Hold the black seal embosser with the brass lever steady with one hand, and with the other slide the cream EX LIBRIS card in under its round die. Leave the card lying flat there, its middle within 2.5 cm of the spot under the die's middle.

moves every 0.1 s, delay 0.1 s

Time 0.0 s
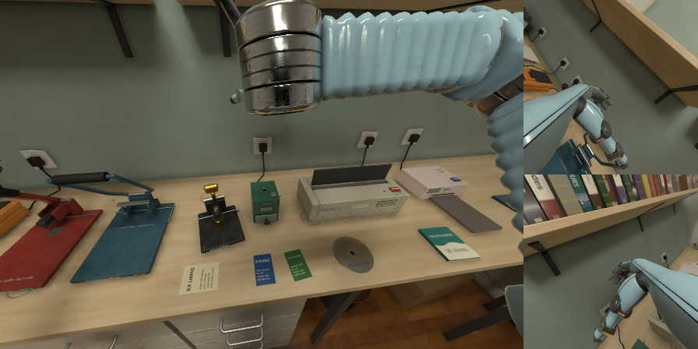C537 R499520351436546561567494574108t516523626i525655627m507655627r489656622l472656603e575505303 L382543307569504572572500431108t516477626i525345627m507345627r489344622l472344603e403604213 E492536

hold
E510506
E535519
E565535
E586546
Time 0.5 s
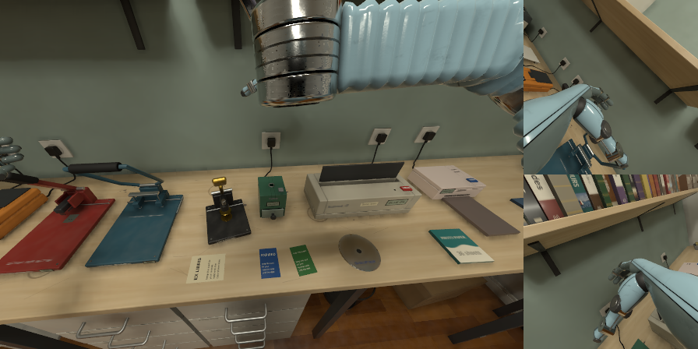C539 R510519351441546566572494569108t516523626i525655627m507655627r489656622l472656603e581504297 L388542317575504566566500425108t516477626i525345627m507345627r489344622l472344603e402603221 E497539

E587547
E567536
hold
hold
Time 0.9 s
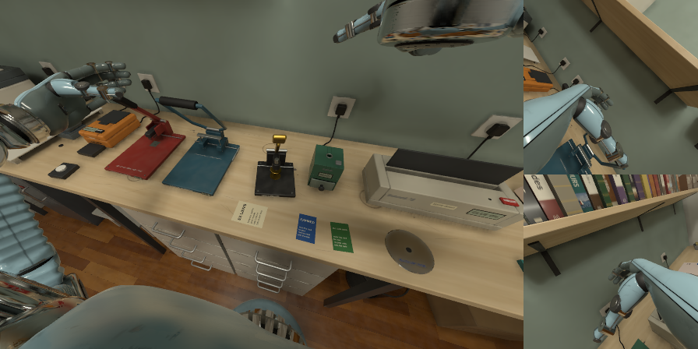C550 R550515342467546582591494540108t516523626i525655627m507655627r489656622l472656603e600500268 L425538351593504537537500407108t516477626i525345627m507345627r489344622l472344603e406599257 E517550

hold
hold
hold
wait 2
R499502501499499499500t500508501i500488500m500488500r500488500l501494503 L500503496501500502500
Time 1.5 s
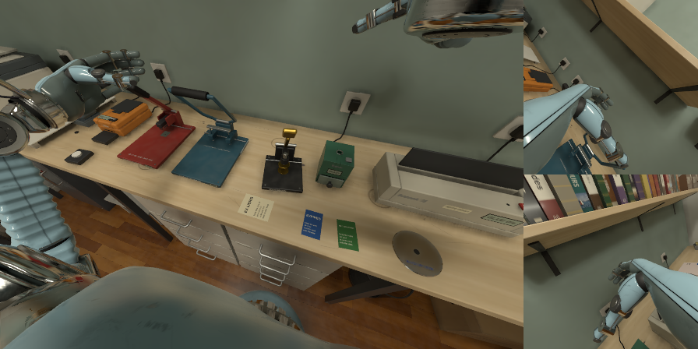C551 R554514340470546583593494537108t516523626i525655627m507655627r489656622l472656603e601500264 L429537354594504534534500406108t516477626i525345627m507345627r489344622l472344603e407599260 E519551

R498505504499497498500t500510502l500491503 L500507492503501504500
R496508507498494496500t500511500i500488500m500488500r500488500l500488501 L501513487505502506500
R494512509496492494500t500512500i500488500m500488500r500488500l500488500 L503518482507503509500
R493516511496490492500t500510500i500488500m500488500r500488500l500489500 L505525477509504511500
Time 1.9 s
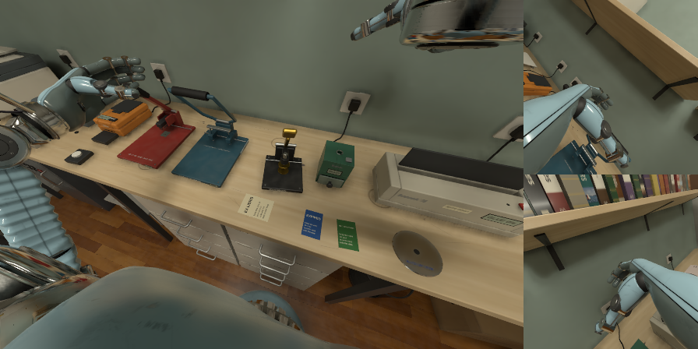C551 R553517343467550580590490543090t516534628i525641627m506641627r489641622l473643607e602501264 L430542350594509533532508406108t516477626i525345627m507345627r489344622l472344603e409601255 E519551

R492519512496488491500i500489500m500489500r500489500l500490500 L506530475510505513500
R492520512496487491500t500506499i500495500m500495500r500495500l500496499 L509533475510505513500
R493521511496487492500t500508500i500497500m500497500r500497500l500498499 L512535476510504513500e532514472
R493522509496487492500t500501500i500498500l500499500e507507494 L515537477510504514500e535513475
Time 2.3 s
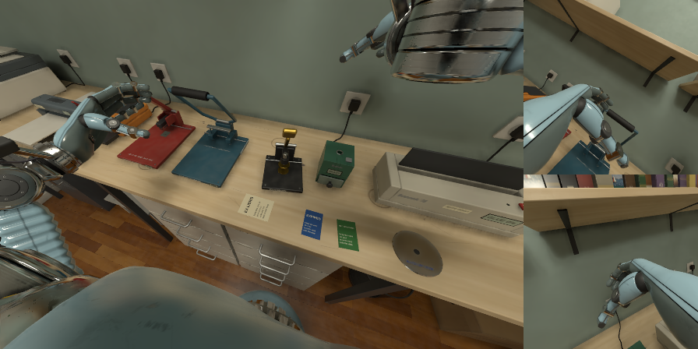C551 R549526348460560569578483560069t516543628i525629627m506629627r489629622l473632606e604505264 L433556339593522529523527407108t516477626i525345627m507345627r489344622l472344603e419608241 E519551

R492523509497487491500t500506501i500493500m500496500e507507495 L517538477510504514500e533508474
R492523509497487491500t500501500i500499500m500499500 L519538477510504514500e524501465
R493525509497487491500t500508500i500496500m500498500 L521538477509504515500e515494457
R493526508497487492500t500502499i500503500m500501500 L523539476509503515500e511489456
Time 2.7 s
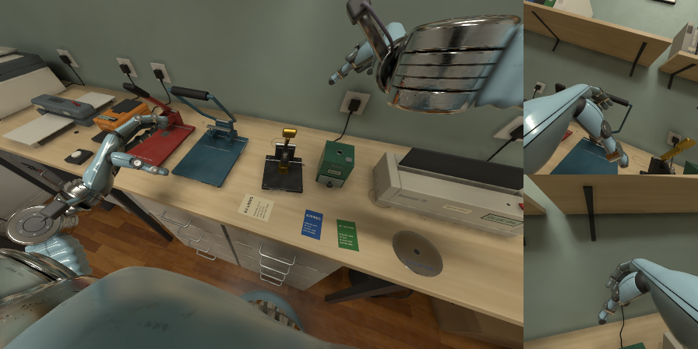C551 R545537352457570557562477575060t516548628i525625627m506626627r489628622l473631606e607509262 L440573329588537530511546412108t516477626i525345627m507345627r489344622l472344603e433611227 E519551

R493527508497487492500 L525538475509502515500e512487457
R493528509497487491500t500499500 L526537476508502515500e511485460
R493529510497487491500 L527536476508501515500e510483464
R492531510497487491500 L529536476508501515500e510482466
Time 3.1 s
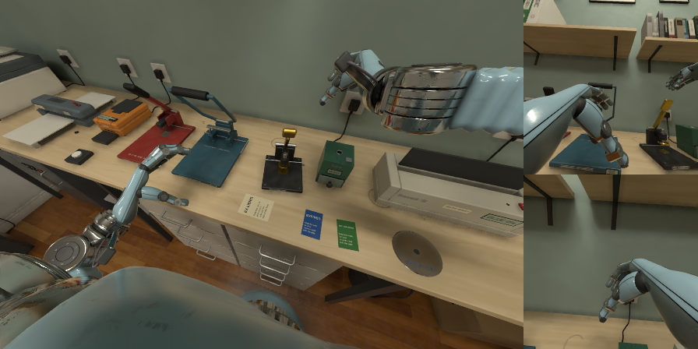C551 R542550355456578545542474587059t516551628i525627627m506627627r489628622l473631606e609514262 L451591318578552535497559419108t516477626i525345627m507345627r489344622l472344603e439606209 E519551

R493533510497487491500 L530535477507501515500e509482470
R494533511497487491500 L532534480507501516500e507482474
R494534512497487492500 L533533482507500516500e505483478
R493535512497487492500 L534532485507500516500e503486482
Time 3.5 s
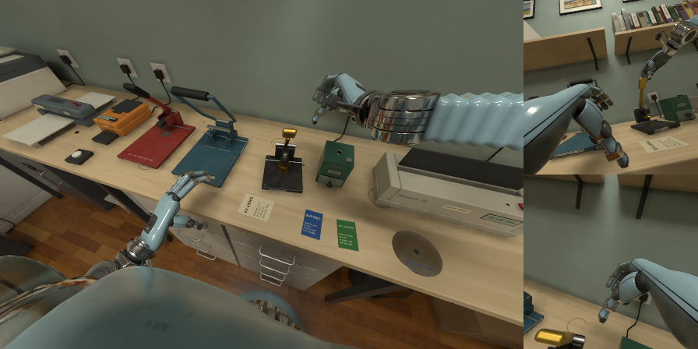C551 R538565360460586532520474595060t516551628i525627627m506627627r489628622l473631606e608518264 L464606310564564543483566427108t516477626i525345627m507345627r489344622l472344603e445598195 E519551

R494536511497488491500 L534531488506500516500e501490488
R494535511497489491500 L534529492506501515500e500494493
R494533510497489492500 L533527495506501514500e501498498
R494530509498490493500 L529524497505501512500e502500500
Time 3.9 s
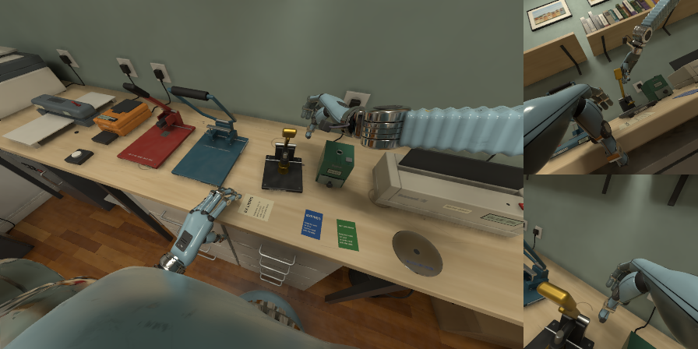C551 R536581364467592520498478597060t516551628i525627627m506627627r489628622l473631606e605522269 L478620305548572551468568434108t516477626i525345627m507345627r489344622l472344603e448594189 E519551

R495525507498492494500 L524519498504500510500e502501501
R497517505499495496500 L517513499503500507500e500501502
R498509503500497498500 L510508499502501504500e498501502
R499504501500499499500 L504503499e498501501
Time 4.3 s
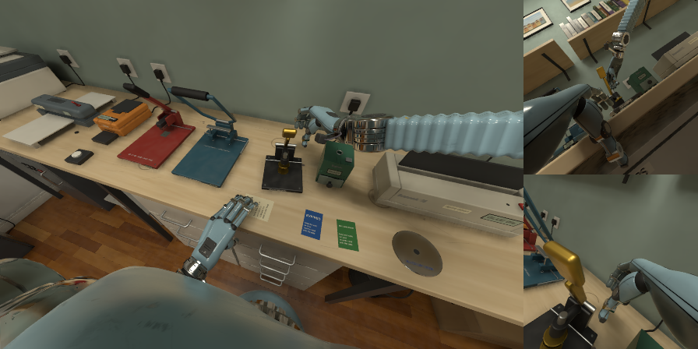C551 R534591367472595515486481597060t516551628i525627627m506627627r489628622l473631606e602525274 L487628305538574556459567438108t516477626i525345627m507345627r489344622l472344603e449594189 E519551

Le498501500
L500500500
hold
R500500500
R499504500499498499500 L501502501
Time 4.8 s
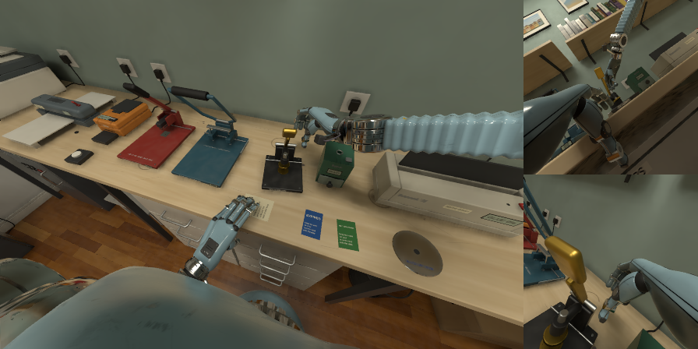C551 R534591367472595514485481597060t516551628i525627627m506627627r489628622l473631606e601525274 L487628305538574556458567439108t516477626i525345627m507345627r489344622l472344603e449594190 E519551

R498509500499497498500 L501505502e495502503
R496514501499496496500 L501507503e493503504
R494517501498494495500 L501507502e495503504
R493518502498493495500 L501507501e496502503
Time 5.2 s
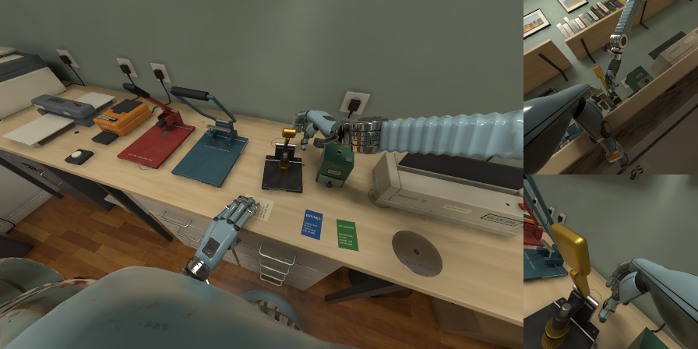C551 R533596367475596512481483597060t516551628i525627627m506627627r489628622l473631606e600526276 L488630306538574556458567439108t516477626i525345627m507345627r489344622l472344603e447595191 E519551

R491518501498493496500 L501506500e495501502
R491518499498493496500 L500506499e495501502
R490516499498494495500 L500506500e496501502
R491513499499494496500 L500505500e495501502
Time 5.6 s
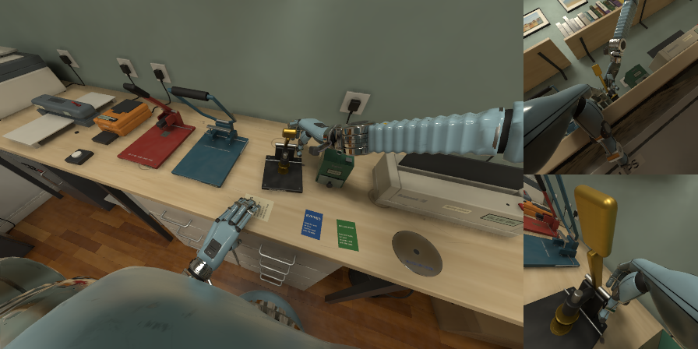C551 R530604367481598506469488594060t516551628i525627627m506627627r489628622l473631606e595527280 L488633306538574556458567439108t516477626i525345627m507345627r489344622l472344603e445596192 E519551

R492510498499495497500 L499504500e495501501
R497506498 Le496500500
hold
R500500500 Li500502501m500502501
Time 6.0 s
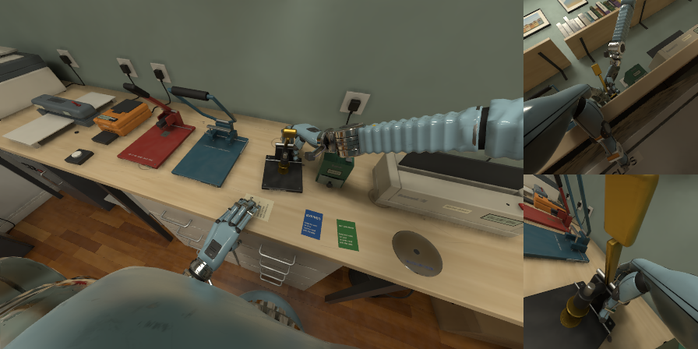C551 R527608366485599503462491592060t516551628i525627627m506627627r489628622l473631606e591527283 L488634306538574556458568439108t516477626i525343627m507343627r489344622l472344603e444597193 E519551

Rt500504500i500495500m500495500r500495500l500495500 L500502500
R499500500 Li500503501m500503501
Rt500504500i500495500m500495500r500495500l500495500
Rt500504499i500495500m500495500r500495500l500495500
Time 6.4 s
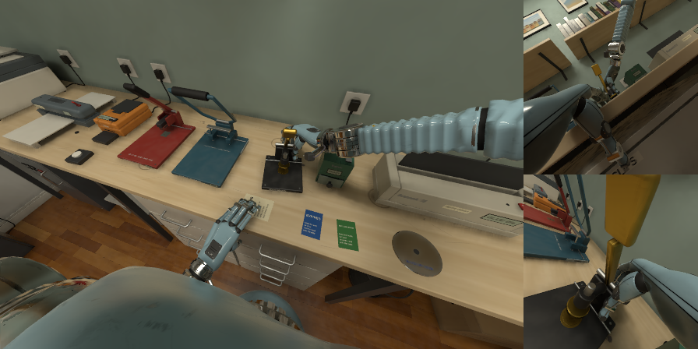C551 R527609366485599503462491592052t516554628i525622627m506622627r489624622l473626606e591527283 L488634306538573556459568439108t516477626i525344627m507343627r489344622l472344603e444597193 E519551

Rt500504499i500501500m500495500r500495500l500495500 Li500503502m500503501
Rt500504500i500501500m500495500r500495500l500495500
Rt500505499m500495500r500495500l500495500 Li500504502
Rt500499500m500495500r500495500l500495500 Lm500503501
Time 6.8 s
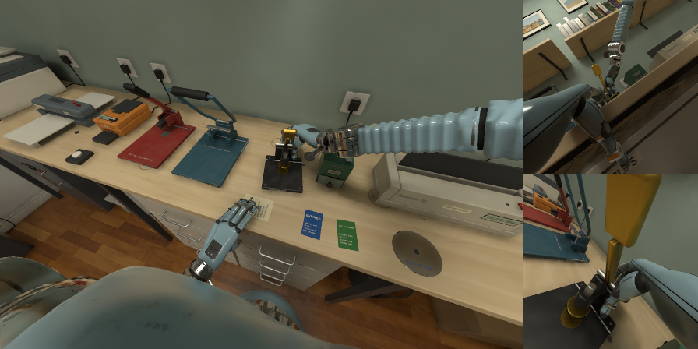C551 R527609366485599503462491592044t516559627i525623627m506616627r489617622l473619606e591527283 L488634306538573556459568439108t516477626i525344627m507344627r489344622l472344603e444597193 E519551

Rt500499500m500495500r500495500l500495500 Lm500504501
Rm500495500r500495500l500495500
Rt500501500m501500500r500499500l499500500
Rt500504500i500498500l500502500 Lm500503502
Rt500506500i500496500m500499500 Li499504501
R500500500t500507500i500495500
Rm499497499 Lm500504501
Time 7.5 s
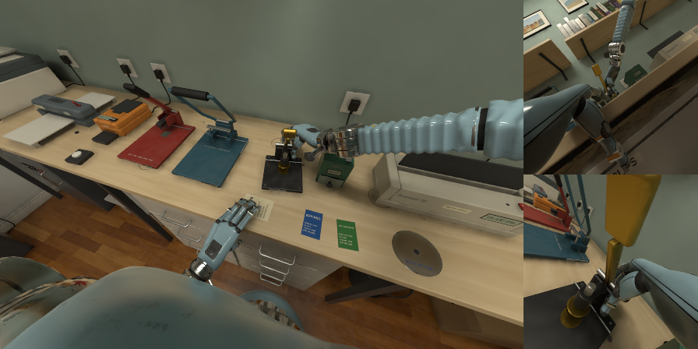C551 R527609366485599503462491592038t517562628i525622627m507612628r489612622l472615606e591527283 L488634306538573556459568440108t516477626i525345627m507344628r489344622l472344603e444597193 E519551

Rt500505499i500495500m500497499r500499500l500499500
Rt500509498i500490499m500492499r500495500l500494500
Li500504501
hold
hold
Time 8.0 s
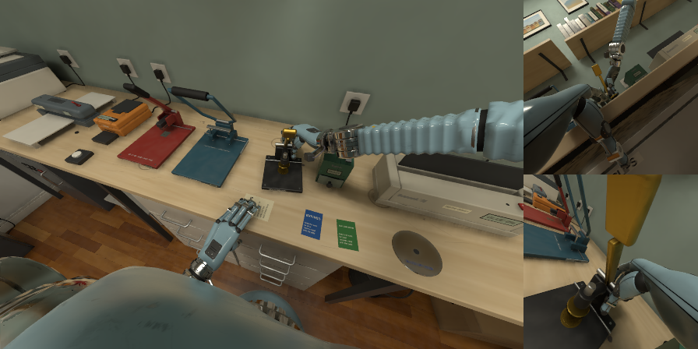C551 R527609366485599504463491592036t517563627i525621627m507611628r489608622l472610606e592528283 L488634306538573556459568440108t516477626i524345627m506345628r489344622l472344603e444597193 E519551

R500500500499499499500 Li500503502
hold
hold
L498503497m500503500
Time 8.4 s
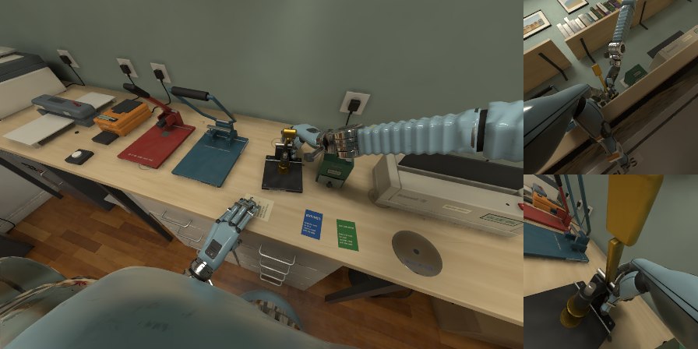C551 R527609366485599504463491592036t517563627i525620627m507611628r489607622l472609606e592528283 L488634306538573556459568440108t516477626i525345627m506345628r489344622l472344603e444597193 E519551

L497503494i501503501e495496496
L496503490500499500500e493494494
L495504487m500503501
L495504485501500500500
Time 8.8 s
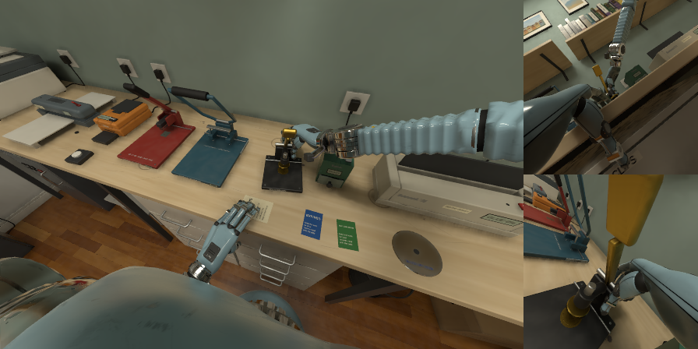C551 R527609366485599504463491592036t517563627i525620627m507610628r489607622l472609606e592528283 L487634304538573557459569440108t516477626i525345627m506345627r489344622l472344603e443595192 E519551

L495504484e499492491
L494504483500500499500e493491492
L494504483501500499500i500504502e496491492
L494504484i499504502e501492492
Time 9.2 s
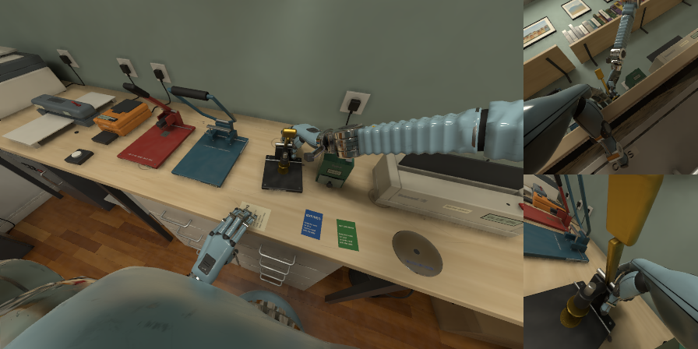C551 R527609366485599504463491592036t517563627i525620627m507610628r489607622l472609606e591527283 L485634297539571559461571441108t516477626i525344627m506345627r489344622l472344603e443592188 E519551

L495503485500501500500
L496503489500501500500
L497503493500500500500e496496498
L499503496
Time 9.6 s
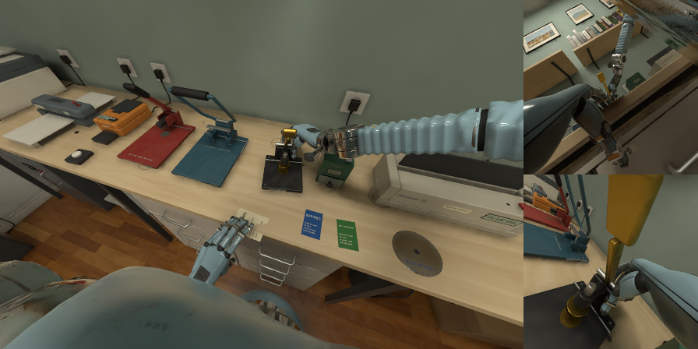C551 R527609366485599504463491592036t517563627i525620627m507610628r489607622l472609606e592527283 L483635292540569560461572443108t516477626i525345628m506345627r489344622l472344603e444589185 E519551

Li500504501
hold
hold
L499498500
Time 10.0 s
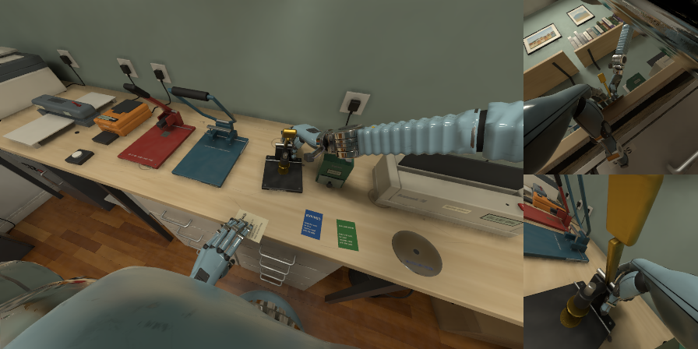C551 R527609366485599504463491592036t517563627i525620627m507610628r489607622l472609606e592528283 L483635291541568561462573443108t516477626i525345627m506345627r489344622l472344603e443589185 E519551

L500494500
L501490500500501499500m500502501
L501488501501502497500i500499500m500499500
L501491502502503495500i500497499m500498499
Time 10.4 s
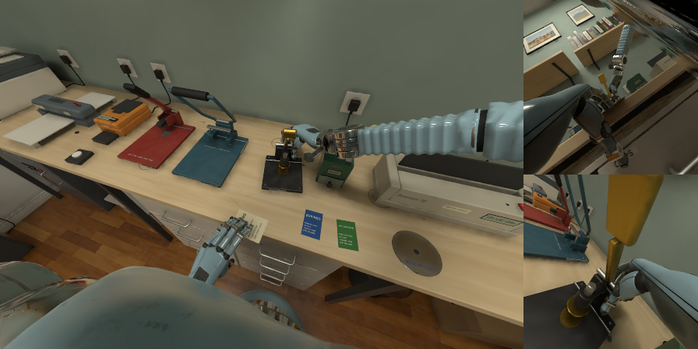C551 R527609366485599504463491592036t517563627i525620627m507610628r489607622l472609606e592528283 L483632291541569560462573443108t516477626i525348628m506347628r489344622l472344603e442588184 E519551

L501494503503503494500t500495500i500504499m500505499r500506500l500503503
L502496502504503493500t500491502i500511499m500511499r500512500l500509503
L502496502504504493500t500490501i500511499m500512500r500512500l500509502
L501497502504504493500t500490500i500511500m500513500r500512500l500511500
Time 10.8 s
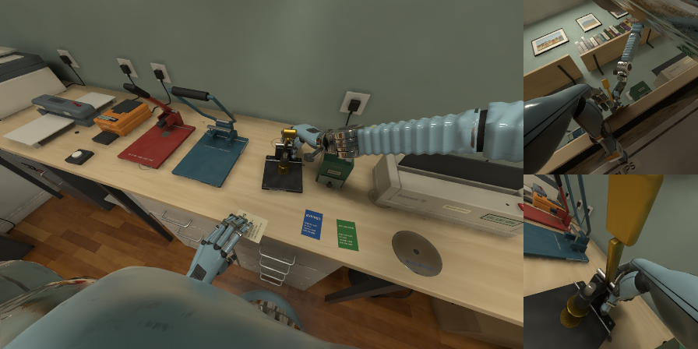C551 R527609366485599504463491592036t517563627i525620627m507610628r489607622l472609606e592528283 L484629292550562561466578448103t516472627i525353628m506353627r489351622l472349607e441590187 E519551

L500498502504504492500t500488500i500512500m500513500r500512500l500511499
L501499502504504492500i500512500m500512500r500512500l500511499e494511512
L502499502504504492500i500512500m500512500r500512500l500511499
L501499502503504492500t500495498i500512500m500512500r500512500l500512500
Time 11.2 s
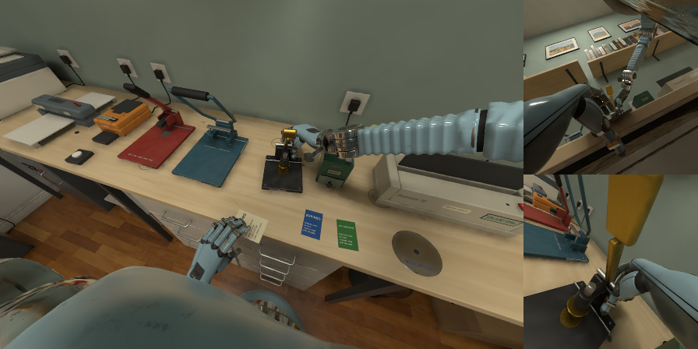C551 R527609366485599504463491592036t517563627i525620627m507610628r489607622l472609606e591528283 L485627292560552561473585455075t516460629i525369627m506370627r489367622l473365606e439594192 E519551

L501498502503504493500t500492500i500512500m500512500r500512500l500512500
L502498502504504493500t500488500i500512500m500512500r500512500l500512500
L502499502504504492500t500488499i500512500m500512500r500512500l500512500
L501499502504504492500t500488499i500510500m500505500r500510500l500505500
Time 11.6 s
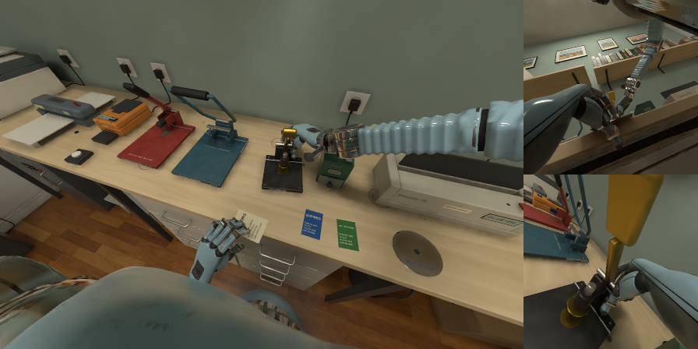C551 R527608366485599504463491592036t517563627i525620627m507610628r489607622l472609606e592527283 L486626293569540560480590462049t516450628i525385627m506385627r489383622l472381606e438599197 E519551

L501499502503504493500t500488499i500505500m500505500r500505500l500505500
L502499502502503495500t500489501i500502500r500503500l500504500
L502499502502502497500t500490500m500500501
L501500502t500497500i500503500m500502500
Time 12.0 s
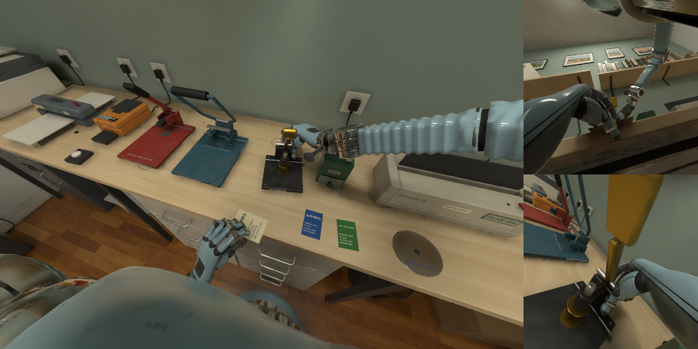C551 R527608366485599504463491592036t517563627i525620627m507610628r489607622l472609606e592527283 L487625294576530558488594467023t516434627i525394627m506393627r489393622l472390606e439602203 E519551

L500500502t500502500i500504500m500505500r500505500l500505500
L501500502t500497499i500505500l500505500
L501500502t500495498i500505500m500505500r500505500l500505500
Lt500491498i500505500m500505500r500505500l500505500
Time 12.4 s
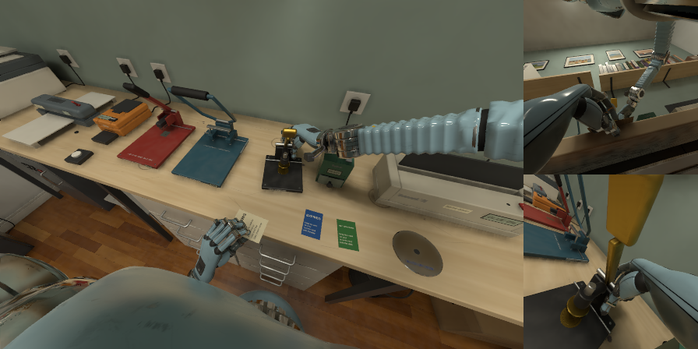C551 R527608366485599504463491592036t517563627i525620627m507610628r489607622l472609606e592527283 L487625295577528557489594468015t517429628i525398627m506398627r489397622l472395606e439603204 E519551

Lt500494500i500504500m500505500r500505500l500505500
Li500504500m500505500r499500500l500505500
Lt500503500i500504500m500499500r500499500l500504500
Lt500497499
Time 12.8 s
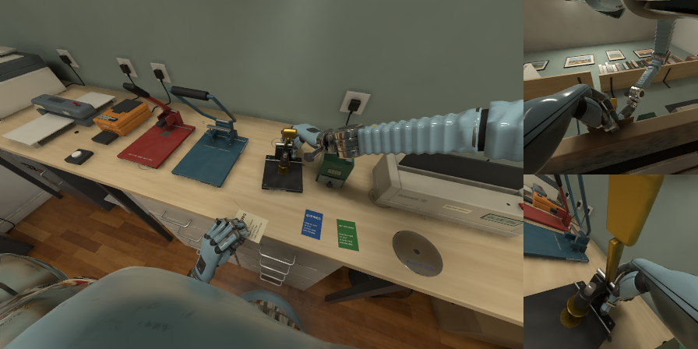C551 R527608366485599504463491592036t517563627i525620627m507610628r489607622l472609606e592527283 L487624295577528557489594468002t516421627i525404627m506402628r489401623l472401606e439603204 E519551

Lt500495498i500500499m500502499r500501500l500503500
Lt500492498i500501499l500501500
Lt500492498i499503499m500504499r500502499l501502500
hold
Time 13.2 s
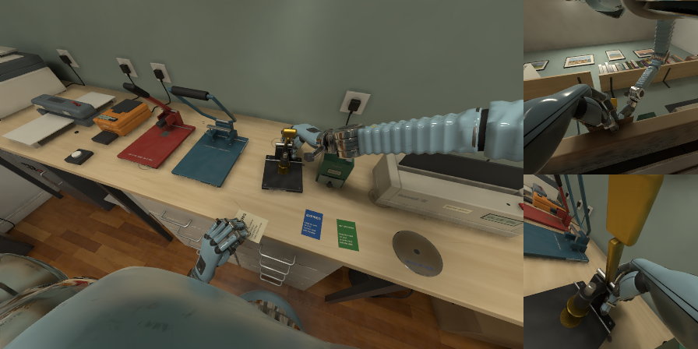C551 R527608366485599504463491592036t517563627i525620627m507610628r489607622l472609606e592527283 L487625295577528557489594468000t516420626i525405627m506401627r488400623l472403606e439603204 E519551

hold
hold
L500497501498500500500l500501500
L501493501496499501500
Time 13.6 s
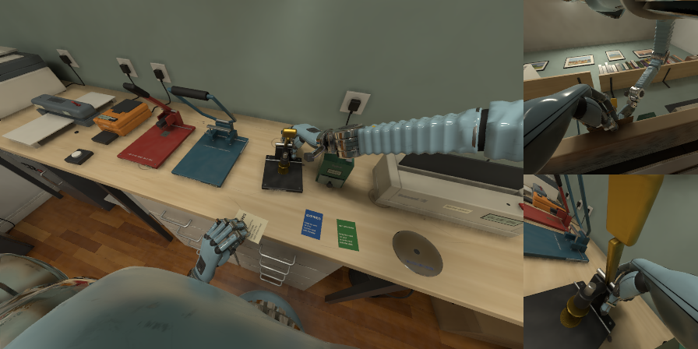C551 R527608366485599504463491592036t517563627i525620627m507610628r489607622l472609606e592527283 L487624295577528557489594468000t516419626i524406627m507402627r489400622l473403606e439603204 E519551

L502487502494497501500
Rt498509499i499492500m500493498 L503481504493495502500e501487481
L507478510492494503500e502487482
L511477516492494503500e506490486
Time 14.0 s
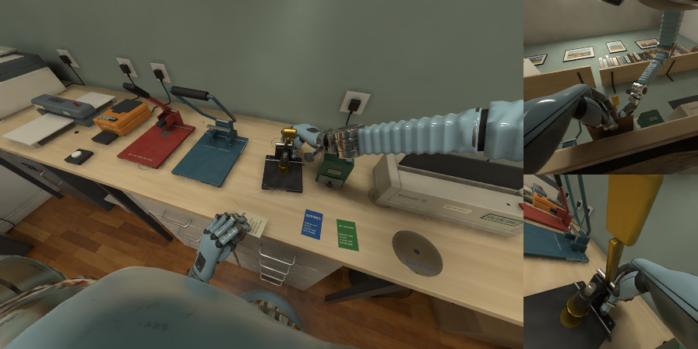C551 R527609366485599504463491592036t517563627i525620627m507610628r489607622l472609606e592527283 L488618297573536558488590459000t516418625i524406627m506404627r489401622l473404606e439600198 E519551

L517478523492494502500e509497494
L522481528492494502500e510503501
L524482532492494503500e509508508
L525482533492494503500e508512514
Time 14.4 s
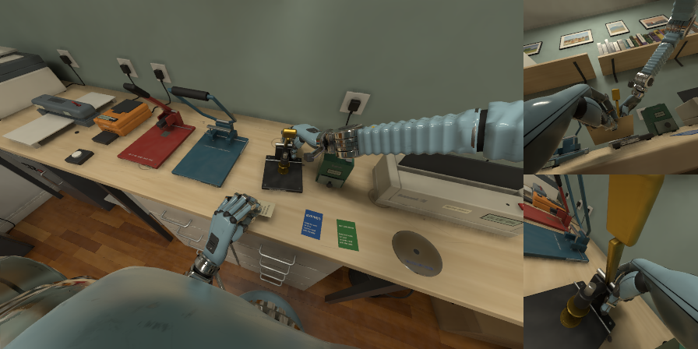C551 R527609366486599504463491592035t517563627i525620627m507610628r489607622l472609606e591528283 L496610308566547558488584446000t516418625i524405627m506404627r489401622l473404606e442598196 E519551

L525483534492494503500e507515520
L525486534492494503500e505517526
L523489531493494502500e504517529
L520492527494495502500
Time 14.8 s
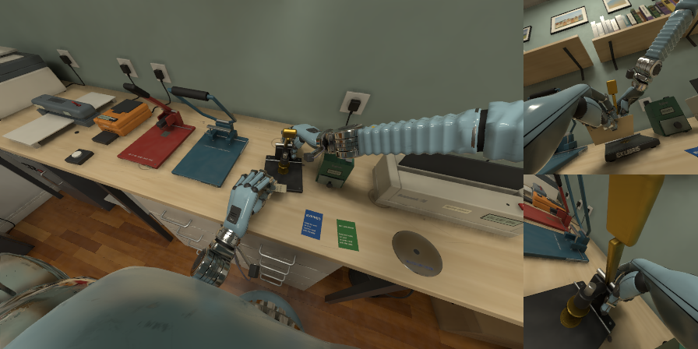C551 R527609366486599504463491592035t517563627i525620628m507610628r489607622l472609606e592528283 L507605323559557557490575435000t516418625i524405627m506404627r489401622l473404606e444605205 E519551

L515495519495497502500
R500500500499499500500 L509497512497498501500t501496499i500504499l499501499
L504499506
L502500502i500503499l499501500
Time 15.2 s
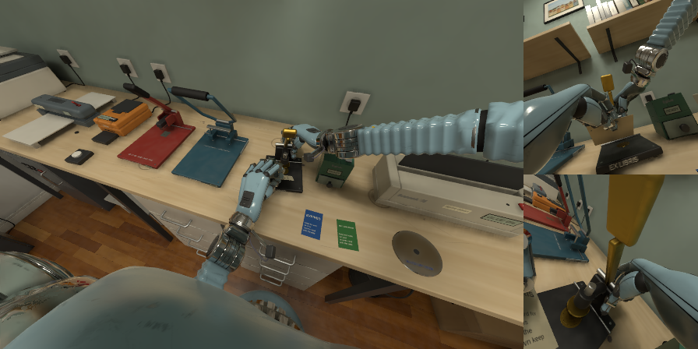C551 R527609366485599504463491592035t517563627i525620628m507610628r489607622l472609606e592528283 L512603330555562556491571430000t516418626i525406627m506404627r489401622l472404606e445610215 E519551

Lt501497499l500502500
hold
hold
L502502502499500500500l500501500
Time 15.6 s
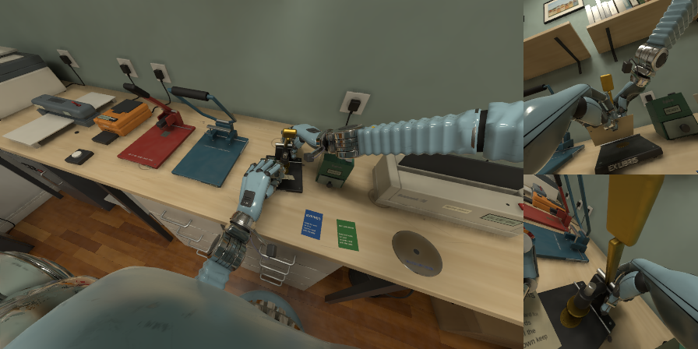C551 R527609366485599504463491592035t517563627i525620628m507610628r489607622l472609606e592528283 L513603330555562556491571430000t517418626i525406627m506404627r489401622l472406606e446610215 E519551

L504505504498500500500e499503507
L506508507497500500500e499504510
L507511508496499500500e499504513
L506511508495499500500e497504513
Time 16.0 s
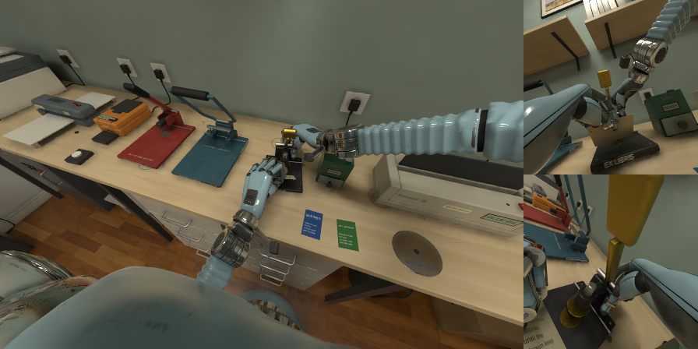C551 R527609366485599504463491592035t517563627i525620628m507610628r489607622l472609606e592528283 L515606332555564554492568427000t517418626i525406627m506404627r489401622l472406606e446611218 E519551

L505510506495500500500e495503512
L503509503496501500500e491502511
L500509501495500501500t500497499i499502499e489501509
L500508500495500501500t500499500i500501500m500501500e488501510
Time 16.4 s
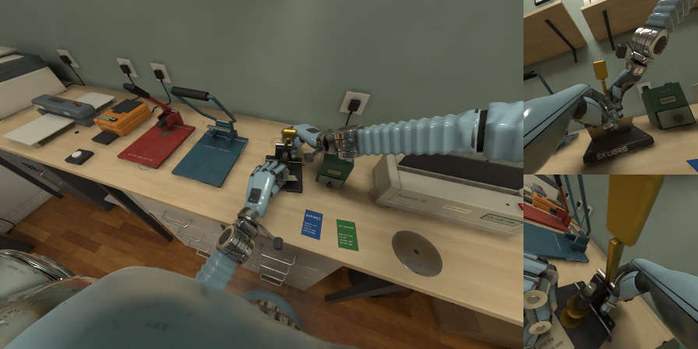C551 R527609366485599504463490592035t517563627i525620628m507610628r489607622l472609606e592528283 L517611334555567549492563423000t517419626i525406627m506403627r489401622l472406606e444612223 E519551

L500508500495500500500t500501500i500499500m500501500r500499500l500499500e488501510
L500509501495500500500t500501500i500496500m500498500r500496500l499497500e488501511
L500509502495500501500t500503500i500494500m500497500r500495500l499496500e489500511
L500506503t500507501i500488500m500492499r500490500l500486500e491500511
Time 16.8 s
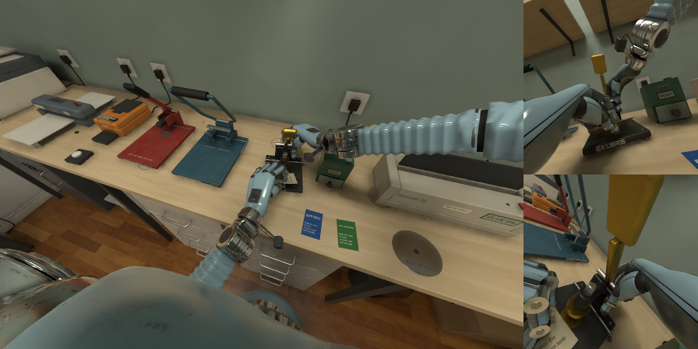C551 R527609366485599504463490592035t517563627i525620628m507610628r489607622l472609606e592528283 L517613334555571545491558419007t516424627i525403627m507399627r489398622l472404606e439613227 E519551

L500502504t499509502m499492500r500491500l500486500e493500510
L500499504t499509502i500494500r500495500l501489500e494501510
Lt499508501m500499500r500501500l501497500e495501508
L500501499m500502500
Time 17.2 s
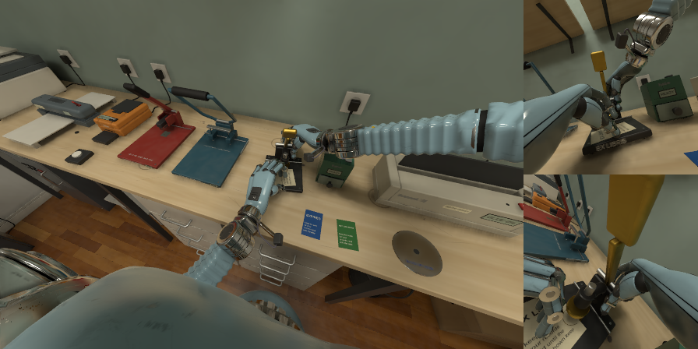C551 R527609366485599504463490592035t517564627i525620628m507610628r489607622l472609606e592528283 L517614336554572543491556418023t516432629i525393627m506391627r489389622l472389606e435613232 E519551

L500501496r500502500
L499501490t499504500m500501500
L498500486t499499499
L496498487500503502500t500494497
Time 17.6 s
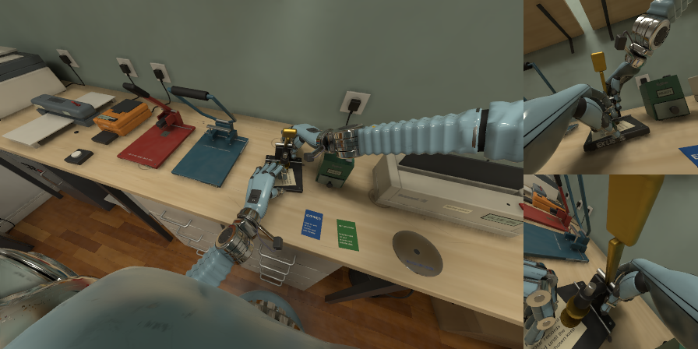C551 R527608366485599504463491592035t517563627i525620628m507610628r489607622l472609606e592527283 L516614332554572543491556418028t515437629i525393627m506393627r489391622l472389606e434612230 E519551

L493499488499506504500t501494498
L488500490498510507500t501495499
L485501492497513510500
L484501493497514511500t500497500
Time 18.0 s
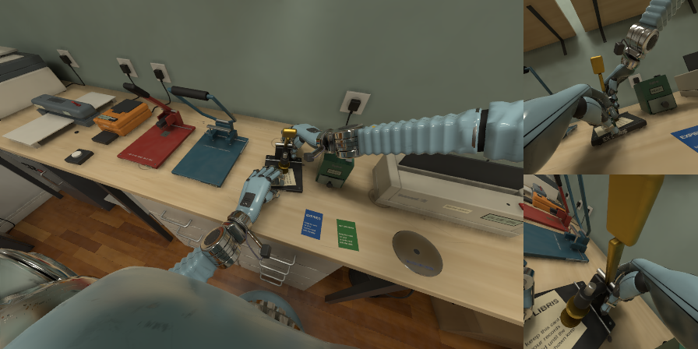C551 R527608366485599504463490592035t517563627i525620628m507610628r489607622l472609606e592528283 L512614327552578536477553418021t516430627i525393627m506393627r489391622l473389606e422608234 E519551

L484501493497514511500t500501500e445459548
L485501493497514511500e450451550
L485502493497514511500t500501500e458447548
L485501493497515511500t500498499e466444544
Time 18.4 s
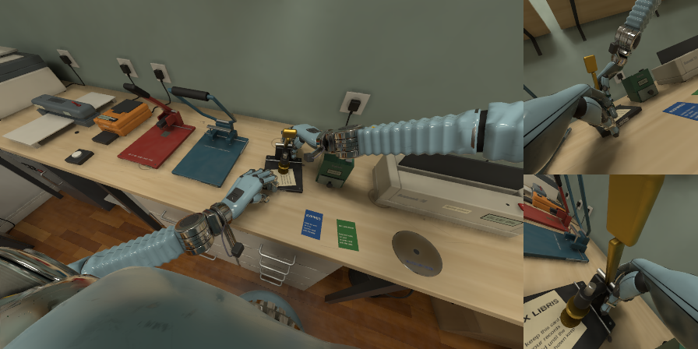C551 R527609366485599504463491592035t517563627i525620628m507610628r489607622l472609606e592528283 L505615323544587522452544424021t516430627i525393627m506393627r489391622l472389606e398592254 E519551

L484501493497515511500t500500501e474441540
L485501492497514511500t501497499e482440537
L485502492497514511500t500499500e489441533
L485502492497515511500t500501500e495442530
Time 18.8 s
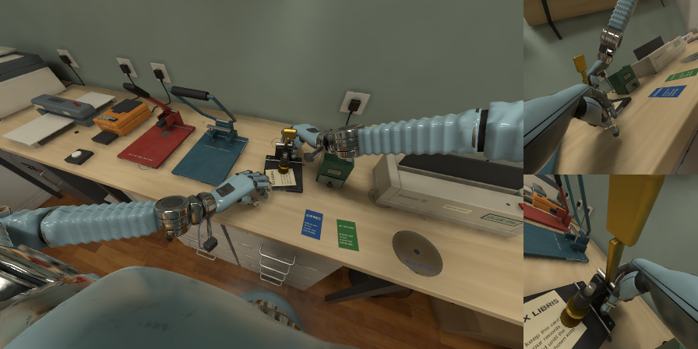C551 R527609366485599504463491592035t517563627i525620628m507610628r489607622l472609606e592528283 L497616319532594509430531435019t516428626i525393627m506393627r489391622l472389606e386566272 E519551

L485502492497515511500e500443528
L486502493497514511500e505447526
L486501493497513510500e510452523
Re498497501 L488501494497511508500e509462516
